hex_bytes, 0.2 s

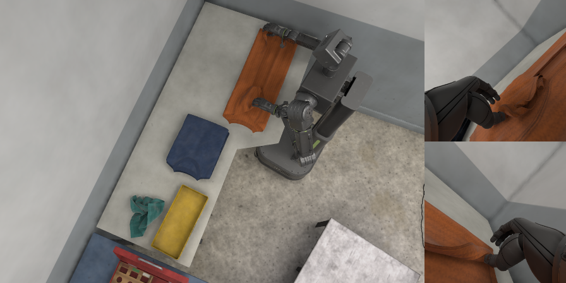R 297 1986 1321, -47 82 32, -68 -57 46, 26, tips 12 20 105, 18 59 106, 4 60 105, -12 60 103, -25 63 93. L 223 1970 819, -49 82 30, 70 57 -43, 24, tips 12 -23 104, 18 -59 106, 3 -61 106, -12 -62 103, -24 -62 93. Base. Camera 2825, -3 96 28, 100 3 0

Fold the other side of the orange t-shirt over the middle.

7F87E97E680080080078D80281A8068058038087FD8237FF80A8337F98008008008078207EA80080080070F7FF8028038027FD7FB80080080080D7F58008087F0801800800800
